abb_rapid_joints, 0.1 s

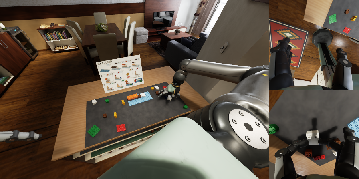R joints 102 94 -119 105 -73 -5 60, 353 -548 76, 3 2 -100, 76 65 3, 25, tips 0 -24 130, 23 84 142, 0 18 131, -23 87 141. L joints -10 135 41 137 -66 45 -102, 350 249 385, 0 0 -100, 0 -100 0, 126, tips 0 76 145, 23 -74 147, 0 -74 147, -23 -74 147. Torso joints 785. Base. Head -33 48. Camera 118 -44 690, 56 -36 -74, -54 -84 0
T_ROB_R: MoveAbsJ [102.4,94.2,-118.8,105.4,-72.7,-4.6,60.0], vmax, fine, tool0;
T_ROB_R: g_MoveTo 24.5;
T_ROB_R: Set_thumb [0.0,-24.3,129.8];
T_ROB_R: Set_index [23.0,84.1,142.0];
T_ROB_R: Set_middle [0.0,17.9,130.6];
T_ROB_R: Set_ring [-23.0,86.6,141.3];
T_ROB_L: MoveAbsJ [-10.2,134.6,40.5,136.7,-65.9,45.1,-102.4], vmax, fine, tool0;
T_ROB_L: g_MoveTo 126.1;
T_ROB_L: Set_thumb [0.0,75.7,144.9];
T_ROB_L: Set_index [23.0,-74.1,146.5];
T_ROB_L: Set_middle [0.0,-74.1,146.5];
T_ROB_L: Set_ring [-23.0,-74.1,146.5];
Set_torso [784.9];
Set_base [0.0,0.0,0.0];
Set_head [-32.7,47.8];

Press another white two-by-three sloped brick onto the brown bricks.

T_ROB_R: MoveAbsJ [101.3,85.6,-118.0,105.9,-72.1,-3.3,81.5], vmax, fine, tool0;
T_ROB_R: g_MoveTo 9.6;
T_ROB_R: Set_thumb [0.0,-5.1,118.1];
T_ROB_R: Set_index [23.0,78.1,145.0];
T_ROB_R: Set_middle [0.0,-9.4,113.0];
T_ROB_R: Set_ring [-23.0,83.6,142.3];
T_ROB_L: MoveAbsJ [-10.2,134.6,40.6,136.8,-65.9,45.1,-102.3], vmax, fine, tool0;
Set_base [0.1,0.0,0.0];
Set_head [-32.6,47.8];
